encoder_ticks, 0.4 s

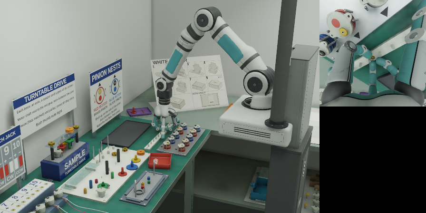R joints 7 41 110 0 28 -12, 547 -62 7, 0 0 -100, 100 8 0, 16, tips 0 -16 132, 113 -37 129, 9 13 133, -9 13 133, -112 -36 130. Torso joints 671. Camera -348 1736 885, 43 -83 -35, -89 -46 0
2130,2519,3301,2043,2371,1916,16,0,-16,132,113,-37,129,9,13,133,-9,13,133,-112,-36,130,671

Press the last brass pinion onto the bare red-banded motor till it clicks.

2129,2520,3302,2043,2370,1916,6,0,-11,132,114,-36,128,6,9,133,-6,9,133,-113,-37,129,671
